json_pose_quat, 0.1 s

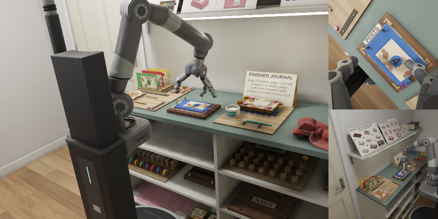R 502 -81 933, 0 33 -94, 63 -73 -26, 112, tips 0 -73 176, 30 125 157, 0 63 178, -30 124 157. Base. Camera -722 -909 1435, 71 60 -37, 61 -79 -11
{"arm": {"position": [0.502, -0.081, 0.933], "rotation": [0.159, -0.928, -0.331, -0.059], "gripper": 0.112, "thumb": [0.000, -0.073, 0.176], "index": [0.030, 0.125, 0.157], "middle": [0.000, 0.063, 0.178], "ring": [-0.030, 0.124, 0.157]}, "base": [0.000, 0.000, 0.000]}

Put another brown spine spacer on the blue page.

{"arm": {"position": [0.499, -0.054, 0.937], "rotation": [0.130, -0.877, -0.458, -0.069], "gripper": 0.093, "thumb": [0.000, -0.064, 0.176], "index": [0.030, 0.124, 0.157], "middle": [0.000, 0.050, 0.178]}}
